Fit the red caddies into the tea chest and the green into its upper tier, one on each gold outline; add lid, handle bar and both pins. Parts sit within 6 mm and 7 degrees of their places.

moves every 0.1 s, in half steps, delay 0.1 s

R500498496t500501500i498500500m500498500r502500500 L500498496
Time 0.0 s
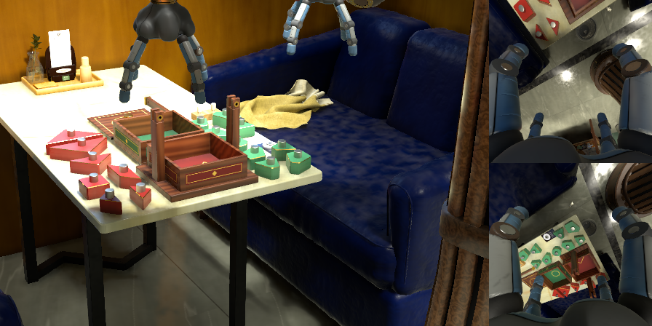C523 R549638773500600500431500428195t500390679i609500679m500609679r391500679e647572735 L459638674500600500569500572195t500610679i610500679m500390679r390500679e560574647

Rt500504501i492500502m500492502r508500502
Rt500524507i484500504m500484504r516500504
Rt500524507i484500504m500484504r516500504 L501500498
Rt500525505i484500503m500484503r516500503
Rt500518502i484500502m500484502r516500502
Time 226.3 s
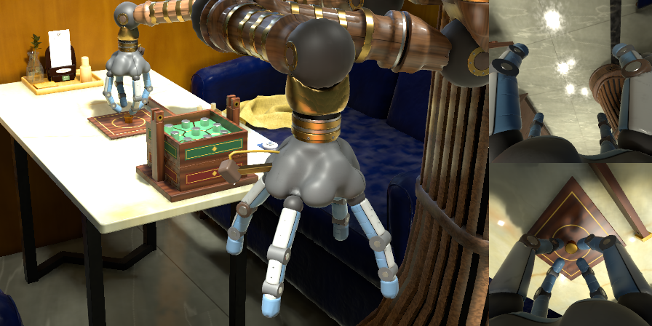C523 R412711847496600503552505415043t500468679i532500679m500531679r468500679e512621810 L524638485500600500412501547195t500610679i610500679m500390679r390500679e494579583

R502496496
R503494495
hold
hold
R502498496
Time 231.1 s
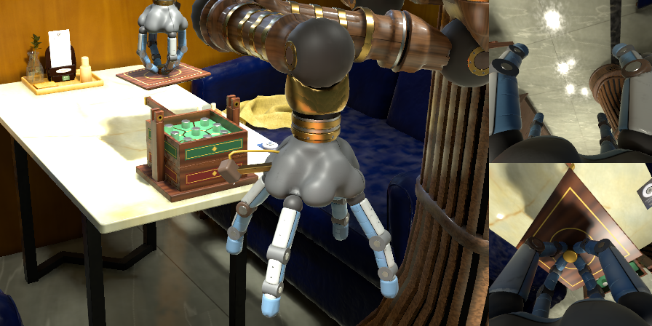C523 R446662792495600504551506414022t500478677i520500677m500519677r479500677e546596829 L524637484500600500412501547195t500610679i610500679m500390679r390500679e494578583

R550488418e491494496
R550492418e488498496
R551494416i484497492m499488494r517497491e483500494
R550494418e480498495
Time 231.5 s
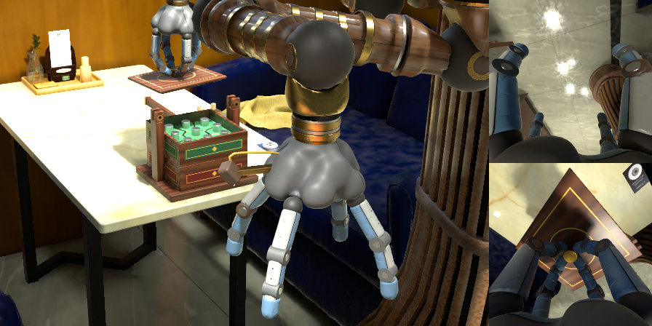C523 R457660774496600504551506414022t500478677i520500677m500519677r479500678e546595830 L524638485501600500412501547195t500610679i610500679m500390679r390500679e495579583

R552498418e479504494
R545498426e475504492
R540508437e475512492
R526510457e476508490
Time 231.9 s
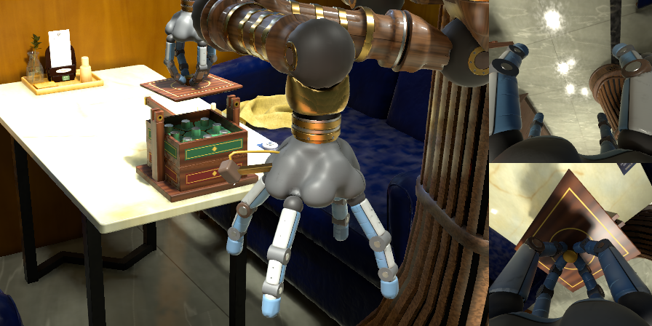C523 R468661755495600504551506414022t500478677i520500677m500519677r480499678e542595828 L524638485500600500412501547195t500610679i610500679m500390679r390500679e495579583

R513512478e485506495
R507506490
hold
hold
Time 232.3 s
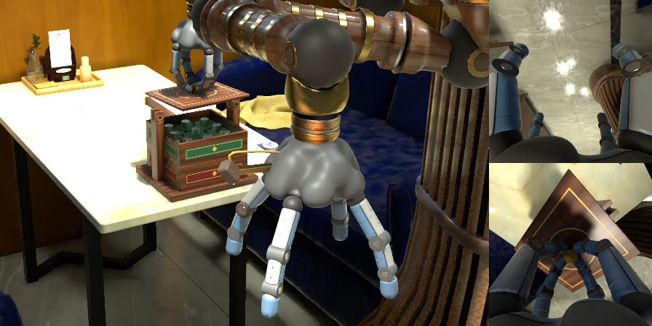C523 R471663750496600504552505414022t500478677i520500677m500519677r480499678e541596828 L524638485500600500412501547195t500610679i610500679m500390679r390500679e495579583

R501496498
hold
hold
R501500498
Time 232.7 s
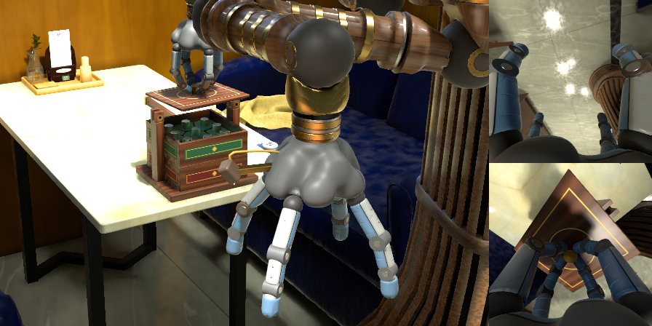C523 R470663750496600503552505414022t500478677i520500677m500519677r480499678e541596828 L524638485500600500412501547195t500610679i610500679m500390679r390500679e495579583

Rt500513493i484496490m499489494r517498490
hold
hold
R503496499506502505500
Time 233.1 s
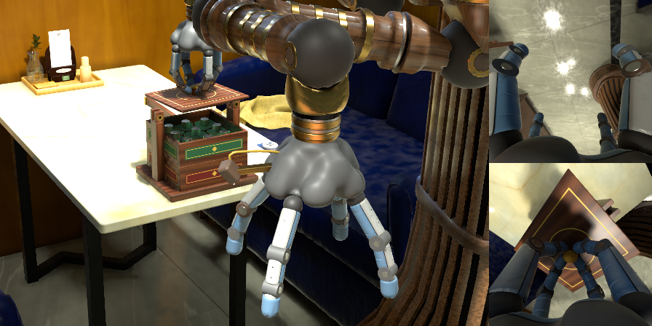C523 R470664750496600503552505414020t500479676i519499676m500519676r480498677e541596828 L524638485500600500412501547195t500610679i610500679m500390679r390500679e495579583

R503498499510506512500i486498493r516499491
hold
R504496497503502504500
hold
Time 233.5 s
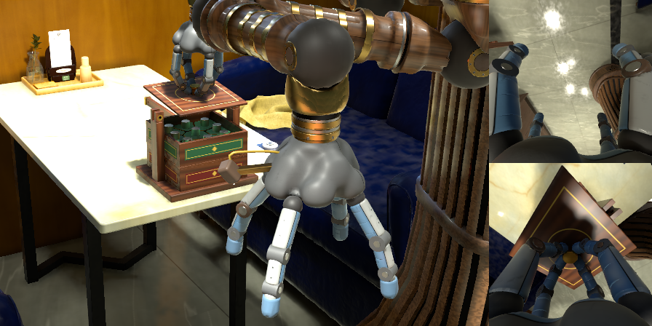C523 R470664750491599508549511413020t500480676i519499676m500519676r481498677e540595828 L524638485500600500412501547195t500610679i610500679m500390679r390500679e495579583

hold
hold
hold
R504494500
hold
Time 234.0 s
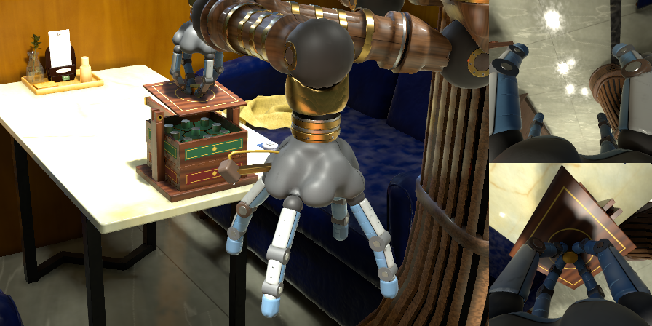C523 R470664751491599508548512413020t500480676i519499676m500519676r481498677e540595828 L524638485500600500412501547195t500610679i610500679m500390679r390500679e495579583

hold
hold
R503496499496502496500
R503498499491504491500
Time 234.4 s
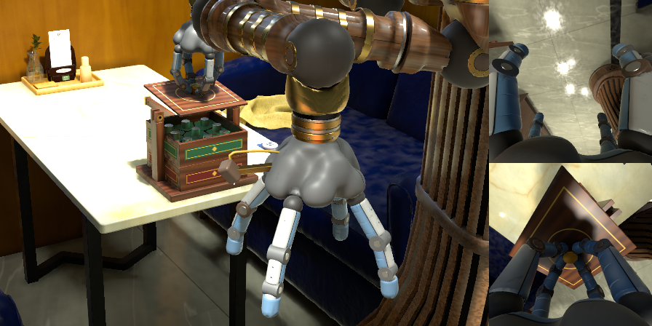C523 R470664751491599508548511413020t500480676i519499676m500519676r481498677e541596828 L524638485500600500412501547195t500610679i610500679m500390679r390500679e495579583

R503498499487506489500i486499493r516500491
R501498498488506492500
R501502498494502495500
R503510499
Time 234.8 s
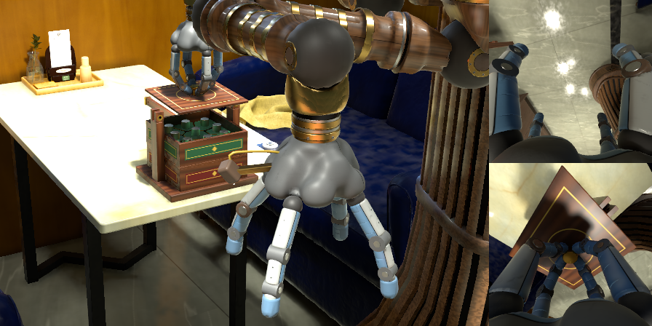C523 R470665751498600500545501411020t500480676i519499676m500519676r481499677e542598828 L524638485500600500412501547195t500610679i610500679m500390679r390500679e495579583

R503528499
R503546499e498528499
R503554499e498526499
R503550499
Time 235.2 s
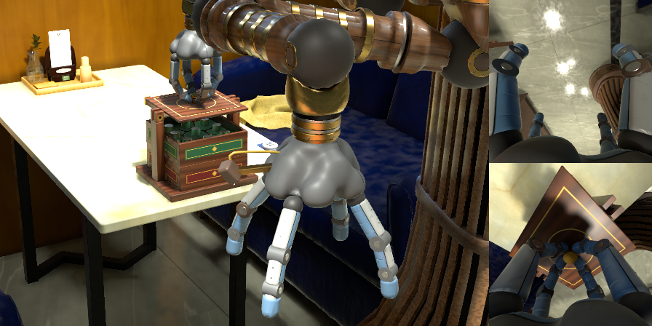C523 R470674751499600499546500411020t500480676i519499676m500519676r481499677e542604828 L524638485500600500412501547195t500610679i610500679m500390679r390500679e494578583

R504534497
R504514497
hold
R503496499
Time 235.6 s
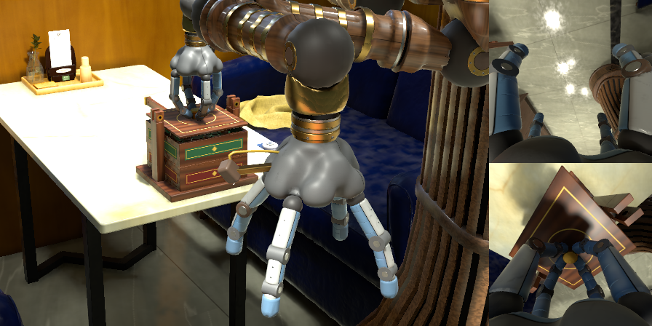C523 R470681751499600499546500411020t500480676i519499676m500519677r481499677e542607828 L524638485500600500412501547195t500610679i610500679m500390679r390500679e494579583

Ri486499492m500488494r516501491
hold
hold
R501494498496502503500
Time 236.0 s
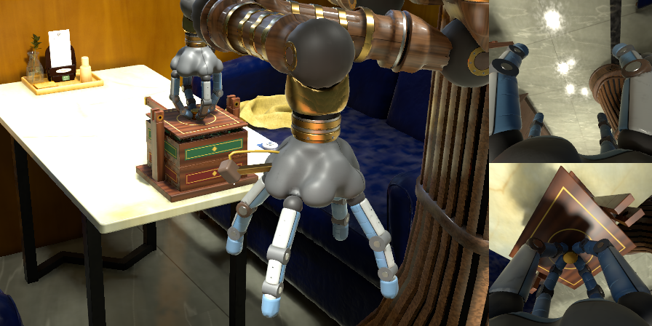C523 R471681751499600500546500411019t500480676i519499676m500519677r481499677e542608828 L524638485500600500412501547195t500610679i610500679m500390679r390500679e494579583

R501496498492502503500
R501502498
R500504500
R501502503
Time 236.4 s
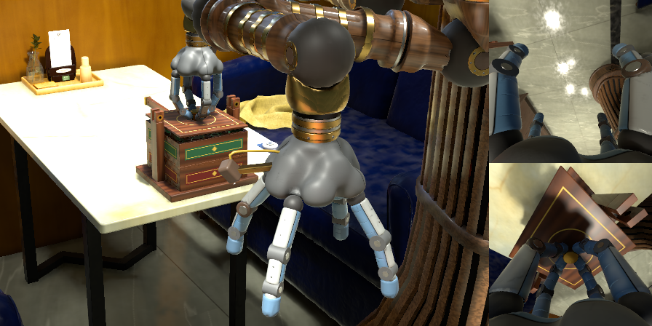C523 R470682751498600496545497411019t500480676i519499677m500519677r481499677e544610828 L524638485500600500412501547195t500610679i610500679m500390679r390500679e494579583

R503500504i486500492
R504498502
R504498502
R503500499503500499500
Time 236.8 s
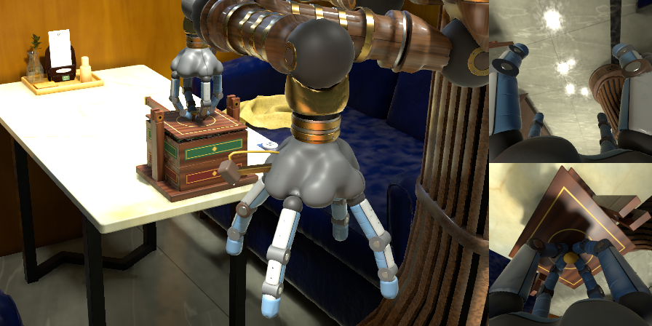C523 R470683751498600496545497411019t500481676i519500676m500520677r481499677e545610829 L524638484500600500412501547195t500610679i610500679m500390679r390500679e495579583

R502502496504500500500
R501502494504500500500
R503500495
hold
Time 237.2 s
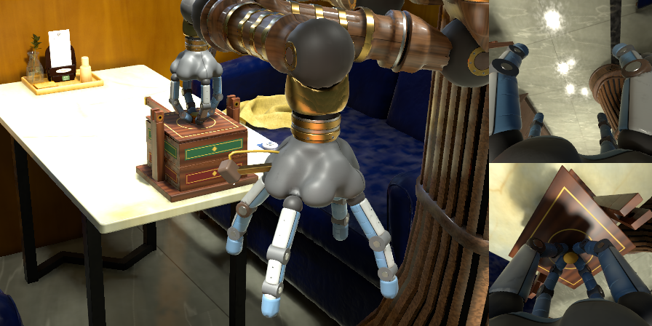C523 R470684751499600499545500411019t500481676i519500676m500520677r481499677e543610828 L524638485500600500412501547195t500610679i610500679m500390679r390500679e494579583

R503496499
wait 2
R503498499t500507496i489500495m500490495r512501494
Rt500502499i496500499m500497499r504500498
Rt500499500i501500500m500501500r499500500
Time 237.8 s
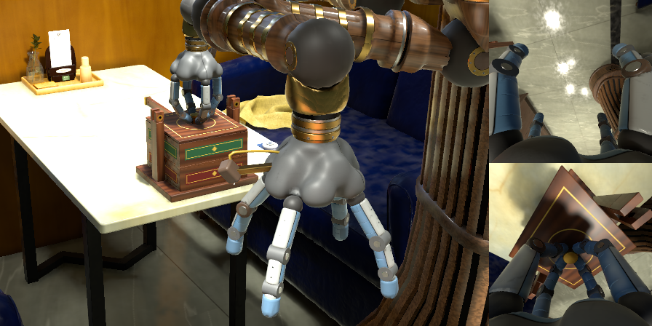C523 R470684751499600499545499411019t500480676i519500676m500520677r481499677e543610828 L524638485500600500412501547195t500610679i610500679m500390679r390500679e494579583

Rt500499500i501500500m500501500
Rt500499500i502500500m500502500r499500500
Rt500498500i502500500m500502500r498500500
Rt500495500i506500500m500507500r494500500
Rt500492501i509500501m500509501r491500500
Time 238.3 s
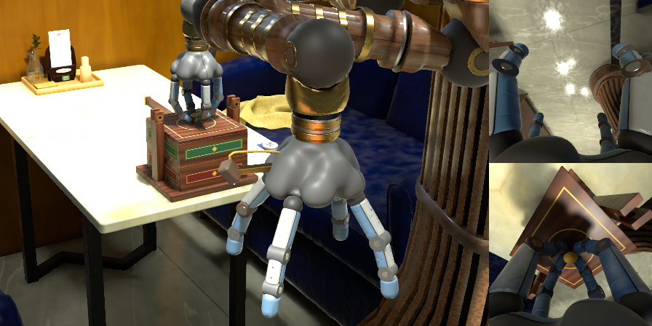C523 R470684751499600499545500411026t500477677i522500677m500523677r477499678e543610828 L524638485500600500412501547195t500610679i610500679m500390679r390500679e494579583

Rt500494501r493501501
Rt500497501m500504501
Rt500498501i503500501
Rt500500501i499500500m500498499r502500499
Rt500503499i494500498m500493497r506500497
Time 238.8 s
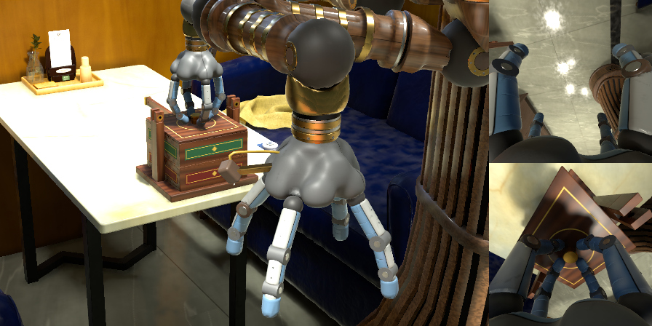C523 R470684751498600499545500411040t500470678i530500678m500530678r470500678e543610828 L524638485500600500412501547195t500610679i610500679m500390679r390500679e494579583

Rt500504498i492500497m500492497r508500497
Rt500498501i503500502m500503502r497500502
Ri506500503
R501490498
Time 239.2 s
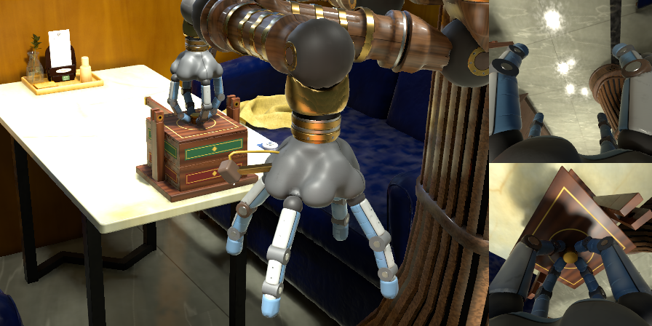C523 R470684751499600499545500411035t500472677i527500677m500527677r473500677e543610828 L524638485500600500412501547195t500610679i610500679m500390679r390500679e494579583

R501482498
R503466499
R503452499
R503460499
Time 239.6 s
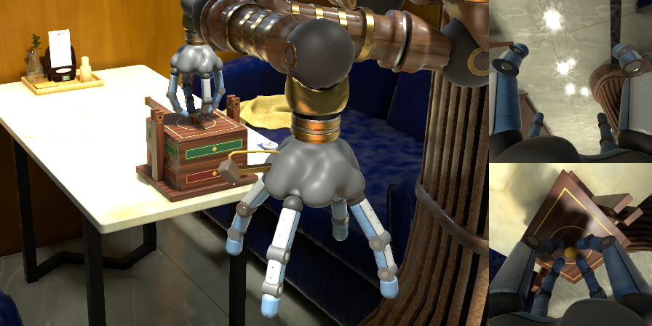C523 R470678751498600499545500411041t500469679i531500679m500531679r469500679e543608828 L524638485500600500412501547195t500610679i610500679m500390679r390500679e494579583

R503476499
R501488498
hold
hold
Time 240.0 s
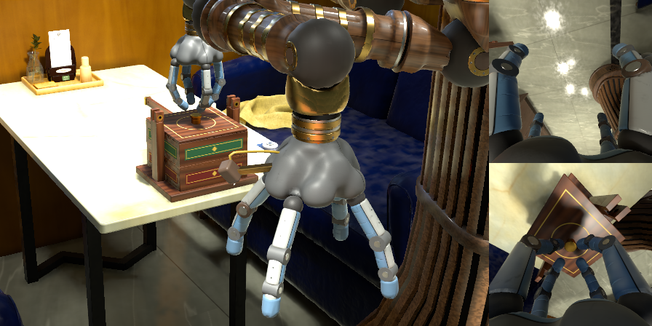C523 R470674751498600499545500411042t500469679i531500679m500531679r469500679e542605828 L524638485500600500412501547195t500610679i610500679m500390679r390500679e494579583

hold
R501498507t500501500i499500500m500499500r501500500e498492499
R497498519502502501500
R489498548502508501500
R482498578502514501500
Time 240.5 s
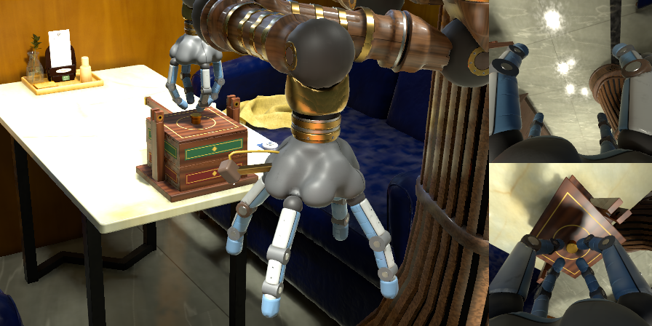C523 R469674754498600499543500410040t500470679i530500679m500530679r470500679e545604829 L524638484500600500412501547195t500610679i610500679m500390679r390500679e494578583

R474498601501518503500e547496514
R470498615502520505500e544496511
R469498621504520504500e536496509
R467498620504520504500e524494505
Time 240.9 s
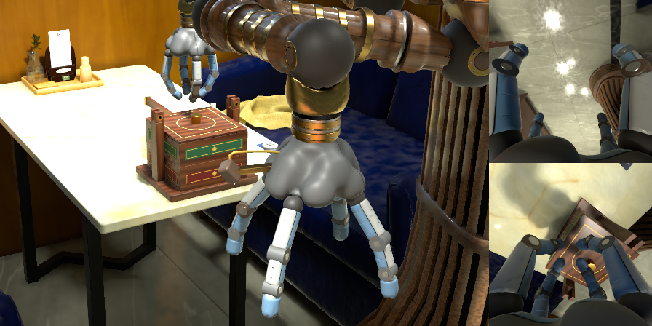C523 R464674775497600500532501405040t500470679i530500679m500530679r470500679e554603831 L524638485500600500412501547195t500610679i610500679m500390679r390500679e494578583

R466496619503520504500e519498503
R467496620504520504500e513498502 Le498500499
R469500621504522504500e506500501
R468502618504522504500e494502499
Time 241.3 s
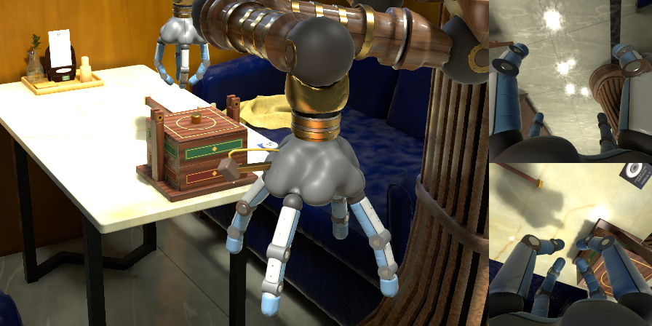C523 R456674802495600502517503402040t500470679i530500679m500530679r470500679e559602833 L524637485500600500412501547195t500610679i610500679m500390679r390500679e494578583

R467512620506520505500e486508497
R468534618507520504500e482520496
R466562619507520504500e470528492
R466590619505520503500e460546487
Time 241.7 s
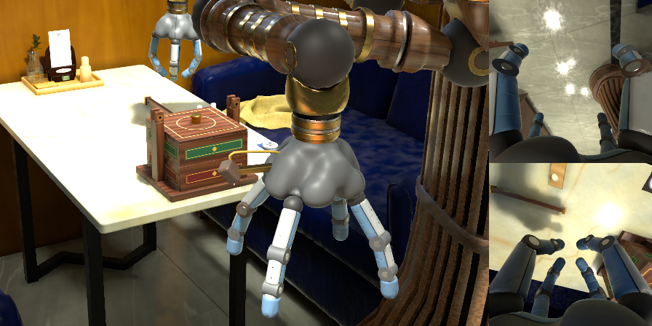C523 R449678830494600505501505400040t500470679i530500679m500530679r470500679e558605832 L524638485500600500412501547195t500610679i610500679m500390679r390500679e494579583

R467606620506522505500e453556483
R467610616506520505500e443560476
R471600604507518504500e436552471
R476582584507516504500
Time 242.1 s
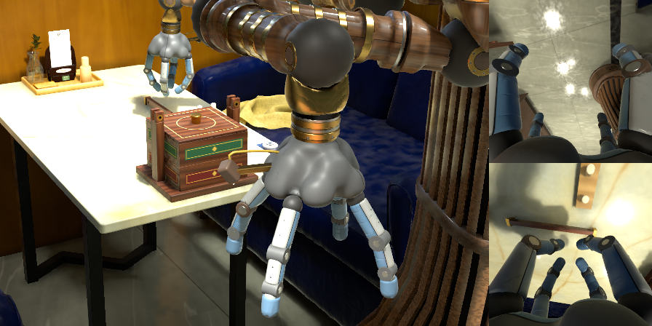C523 R441703860494600508483507402040t500470679i530500679m500530679r470500679e543618827 L524638485501600500412501547195t500610679i610500679m500390679r390500679e494579583

R485550553507510504500
R492524525
R496506507505502503500
hold
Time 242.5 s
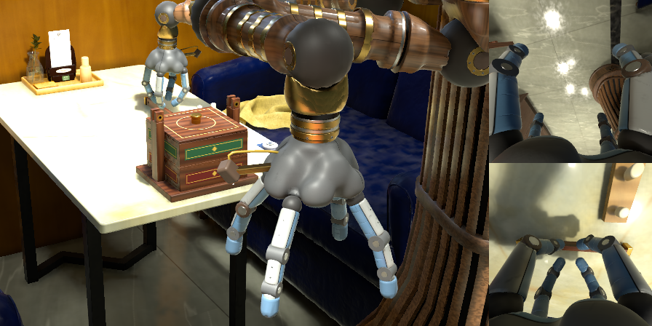C523 R438714871494599511477509403040t500470679i530500679m500530679r470500679e537623824 L524638485500600500412501547195t500610679i610500679m500390679r390500679e494579583

hold
hold
hold
hold
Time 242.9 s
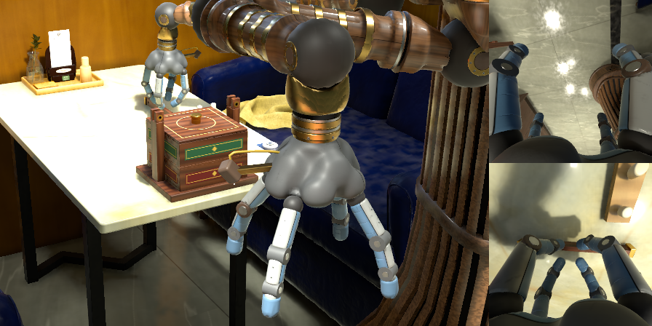C523 R438714871493599512476510403040t500470679i530500679m500530679r470500679e538623824 L524638485500600500412501547195t500610679i610500679m500390679r390500679e494579583

R501496498
R499496497
hold
hold
hold
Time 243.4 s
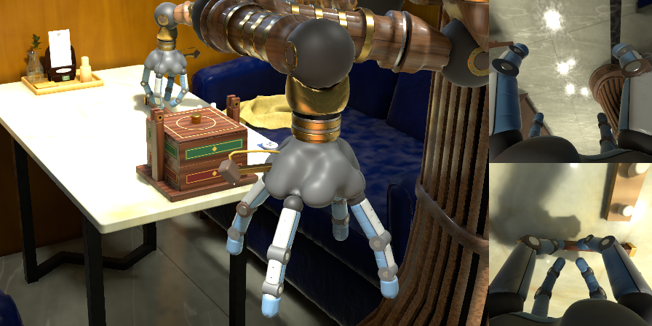C523 R437714871493599512476510403040t500470679i530500679m500530679r470500679e537623824 L524638485500600500412501547195t500610679i610500679m500390679r390500679e494579583

R503502499
R503510499
R503524499
R503532499
R503526499
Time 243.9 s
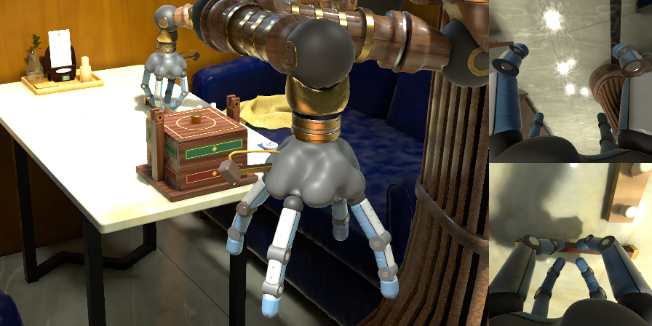C523 R437717871493599512476510403040t500470679i530500679m500530679r470500679e536625823 L524638485500600500412501547195t500610679i610500679m500390679r390500679e494579583

R501512498
R502504496
hold
R503496499
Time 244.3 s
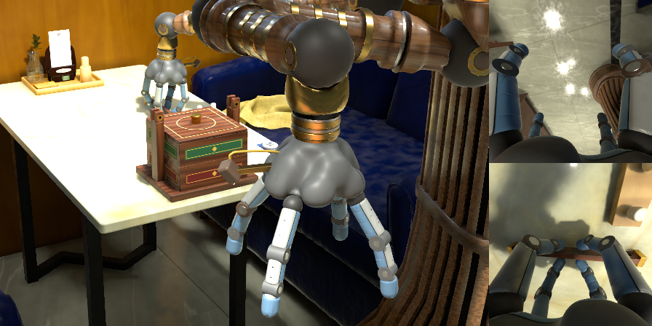C523 R437722871493599512476510403040t500470679i530500679m500530679r470500679e536627822 L524638485500600500412501547195t500610679i610500679m500390679r390500679e494579583

hold
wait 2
Rt500506500i494500500m500494500r506500500
Rt500511500i489500500m500489500r511500500
Rt500512500i487500500m500488500r513500500
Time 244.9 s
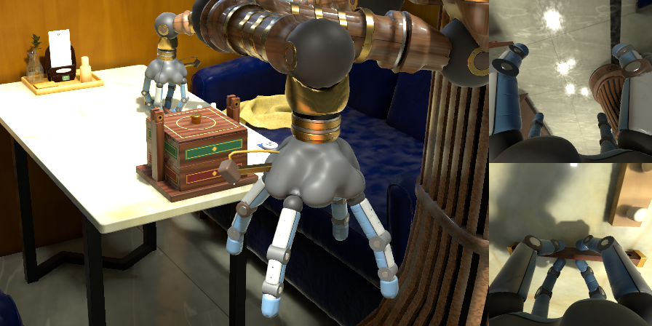C523 R437721871493599512476510403034t500474679i527500679m500527679r473500679e536627822 L524638485500600500412501547195t500610679i610500679m500390679r390500679e494579583

Rt500502499i496500498m500496498r504500498
Rt500504497i493500495m500492495r507500495
Rt500508494i489501492m501488492r512499492
Ri489501494
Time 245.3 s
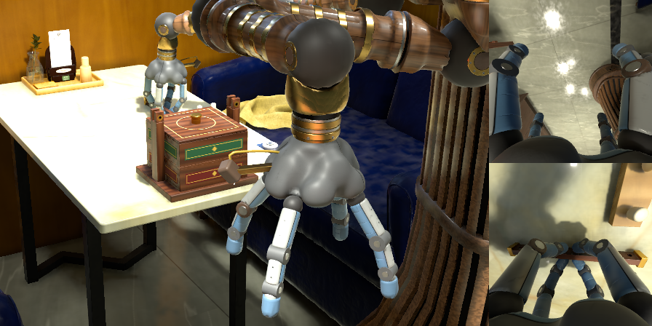C523 R437722871493599512476510403017t500481678i518499677m499518677r482501677e536627822 L524638485500600500412501547195t500610679i610500679m500390679r390500679e494579583

Rm502491495r510498495
Ri491503496r509496496
Ri492504496m503492496
Rr509495495
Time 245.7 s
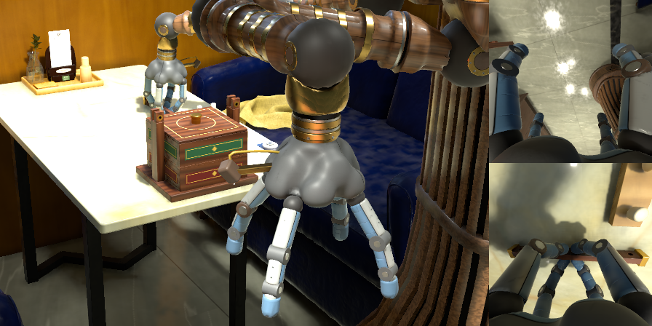C523 R437722871493599512476510403016t500482677i517498676m498517676r483502677e536627822 L524638485500600500412501547195t500610679i610500679m500390679r390500679e494579583

hold
hold
Ri492505496r509494495
R503494499
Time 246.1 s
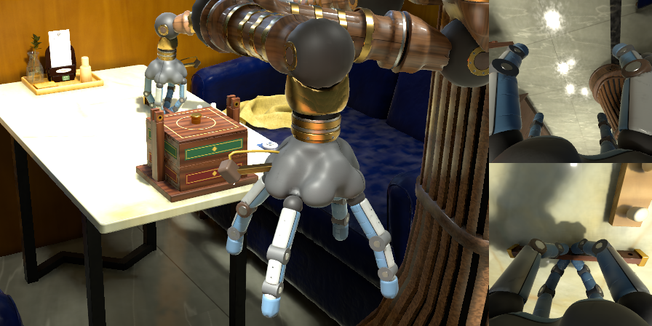C523 R437722871493599512476510403016t500482677i517498676m498517676r483502677e536627822 L524638485500600500412501547195t500610679i610500679m500390679r390500679e494579583

hold
Ri492505496m504492496r508493496
hold
R504496497i492506496r509492496
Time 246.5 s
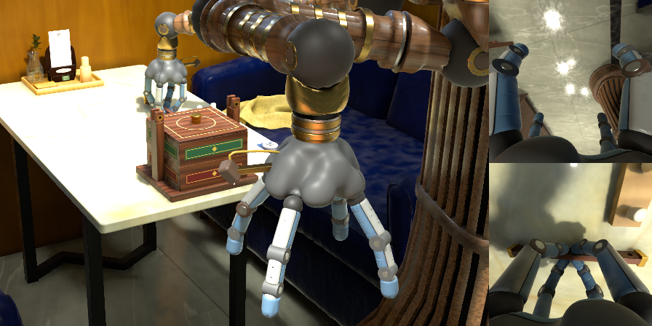C523 R437721871493599512476510403016t500482677i517498677m498517677r483502677e536627822 L524638485500600500412501547195t500610679i610500679m500390679r390500679e494579583

R505492494500502500500
R508482484500506500500
R511462463502514501500e523478516
R518442442502522501500t500508496i491506495m505491495r510491494e536468522
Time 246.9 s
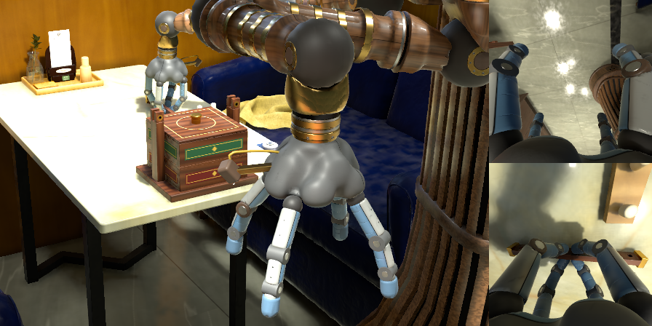C523 R439718867494599513471510405016t500481677i517498677m498517677r483501677e540625824 L524638485501600500412501547195t500610679i610500679m500390679r390500679e494579583

R523422422500528500500t500509495i489506494m506489494r512491492e539466521
R526414410498532499500t500511494i488506493m506487493r514491491e533462519
R527410409498534499500i487507492m506486492r515491491e526462515
R526412408496534498500e517464511
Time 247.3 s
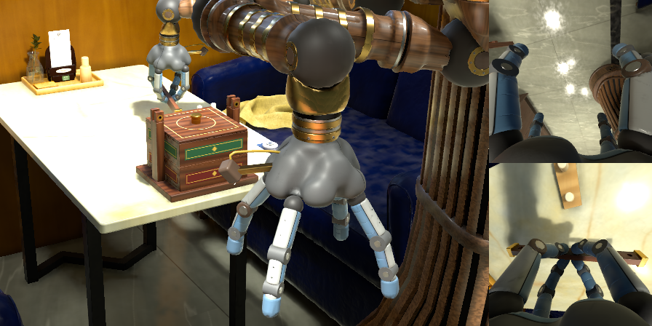C523 R444700849496599515449511415015t500482677i517498676m498517676r483501677e550616829 L524638484500600500412501547195t500610679i610500679m500390679r390500679e494579583

R526412406496534498500i487507493e512464508
R526410406496534498500e506466505
R528410407496534498500m507487493r514490491e496466503
R527410409496536498500e488462501
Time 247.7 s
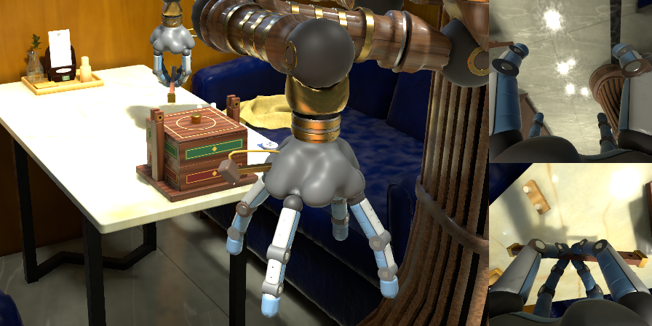C523 R449681828499599515428510431015t500482677i517498676m498517676r483501677e554608831 L524638485500600500412501547195t500610679i610500679m500390679r390500679e494579583

R526416406496536498500
R526422406499534497500
R526440406499534497500t499511493i487508492r514489491e476480495
R526460408496534498500e473462496
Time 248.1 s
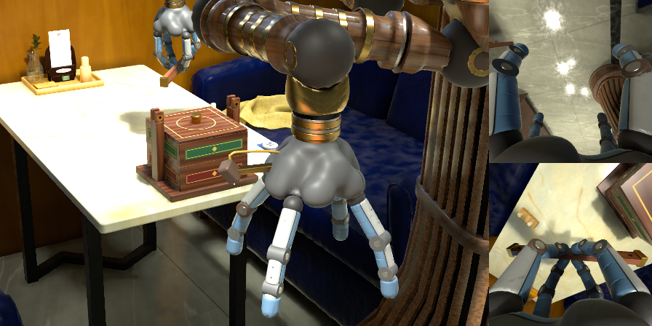C523 R454666810503599515414510450015t500482677i517498676m498517676r483501676e553603831 L524638485500600500412501547195t500610679i610500679m500390679r390500679e494579583

R526480406496534498500e472452493
R526492406499534497500e466478492
R526496406498534499500
R526498406496536498500e463496489 Le501500503
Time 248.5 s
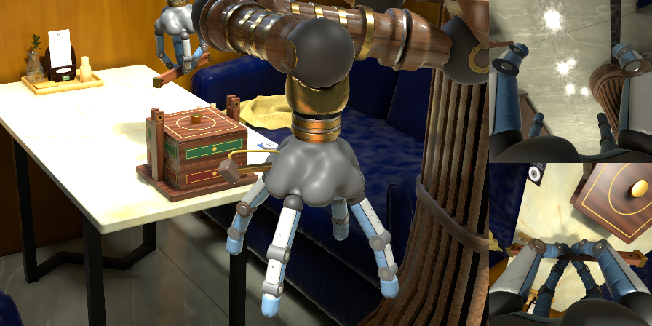C523 R461662787507599513403510477015t500482677i517498676m498517676r483501676e547596830 L524638484500600500412501547195t500610679i610500679m500390679r390500679e494578583

R528498407498536499500t499512494i487509493m508487493e459460484
R526494406498534499500e461460485
R526494406498534499500e455480482
R526498410498534499500e453498481
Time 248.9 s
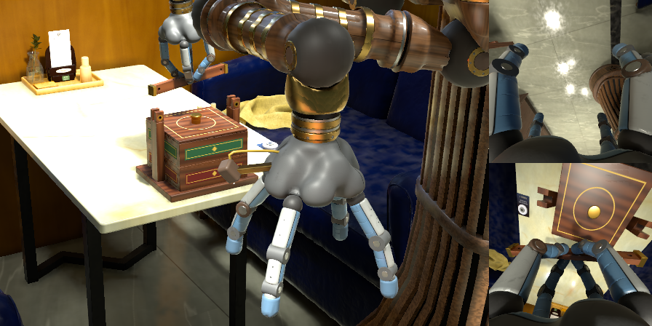C523 R465663768510599511400510501015t500482677i517499677m498517677r483501676e541590828 L524638484500600500412501547195t500610679i610500679m500390679r390500679e495578583

R524504420498530499500e457508483
R519510434498524499500t499511493m509487492e464512487
R513514455498516499500e472510488
R510514476498508499500
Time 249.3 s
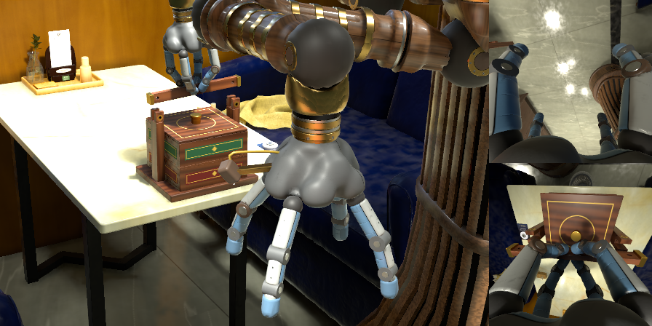C523 R470665752512599508403510522015t500482677i517499677m499517677r483501676e532590824 L524638485500600500412501547195t500610679i610500679m500390679r390500679e495578583

R504506491
hold
hold
hold
